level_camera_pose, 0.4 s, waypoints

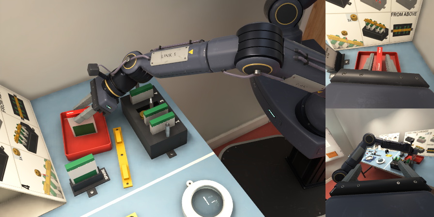R 243 418 875, -36 15 -92, -92 13 38, 110. L -258 660 598, -80 57 -19, -23 0 97, 33. Camera 1603, -2 73 68, 100 3 0
R561604469464515408408513538110 L435665399420557481477500597033

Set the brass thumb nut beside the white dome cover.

L437656399423561482469489595033
